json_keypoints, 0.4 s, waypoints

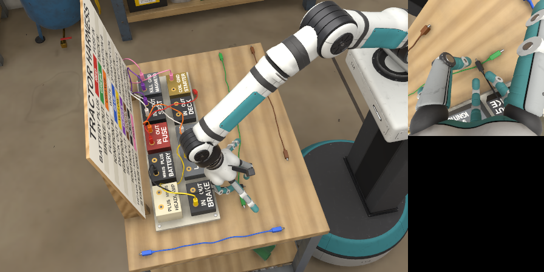R 586 192 57, -42 1 -91, 91 -1 -42, 40, tips 0 -28 147, 113 -37 129, 17 23 147, -16 23 147, -113 -36 129. Base. Camera 731 747 1171, -6 -55 -84, -98 18 -5
{"arm": {"points": [636.3, 191.7, 166.2, 558.2, 192.8, 70.2, 612.9, 192.1, 44.7], "thumb": [0.0, -28.4, 146.6], "index": [113.0, -36.9, 129.0], "middle": [16.7, 22.8, 146.7], "ring": [-16.4, 22.6, 146.6], "little": [-113.0, -36.4, 129.0]}, "base": [0.0, 0.0, 0.000]}

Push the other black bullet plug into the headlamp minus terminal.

{"arm": {"points": [622.7, 193.0, 163.1, 547.9, 192.6, 64.4, 603.9, 192.9, 40.8], "thumb": [0.0, -28.6, 146.7], "index": [114.0, -37.2, 127.9], "middle": [16.7, 22.2, 146.4], "ring": [-16.8, 23.3, 146.6], "little": [-113.2, -36.3, 129.4]}}
